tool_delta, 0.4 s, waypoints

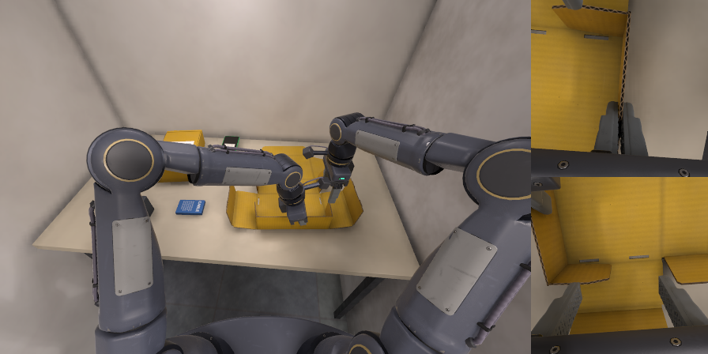R 201 523 451, 0 100 0, -2 0 100, 78. L 113 573 367, 31 95 1, 1 1 -100, 3. Base. Head 0 46. Camera 629, 0 72 69, 100 0 0

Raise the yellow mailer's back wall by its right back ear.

R498574496500500500500 L499500502499500499498 B500500500
